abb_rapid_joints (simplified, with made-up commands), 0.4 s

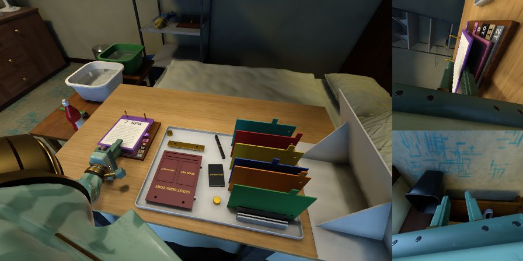R joints -21 18 -15 47 129 28 -72, 23 -442 456, 10 -41 -91, 79 59 -18, 30. L joints -22 -6 49 108 113 -25 5, 289 547 837, 88 47 -12, -10 -5 -99, 15. Torso joints 324. Base. Head 39 46. Camera 134 51 1361, 54 44 -72, 63 -78 0
T_ROB_R: MoveAbsJ [-21.2,18.5,-14.9,46.7,128.5,27.7,-71.8], v10, fine, tool0;
T_ROB_R: g_MoveTo 29.8;
T_ROB_L: MoveAbsJ [-22.0,-6.3,49.5,107.6,112.8,-24.5,5.4], v10, fine, tool0;
T_ROB_L: g_MoveTo 15.3;
Set_torso [323.6];
Set_base [0.0,0.0,0.0];
Set_head [39.0,45.9];

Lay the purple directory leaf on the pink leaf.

T_ROB_R: MoveAbsJ [-21.2,18.5,-15.0,46.8,128.6,27.8,-71.8], v10, fine, tool0;
T_ROB_L: MoveAbsJ [-23.9,-6.2,48.7,108.6,111.4,-23.4,6.8], v20, fine, tool0;
T_ROB_L: g_MoveTo 15.2;
Set_head [38.9,46.0];
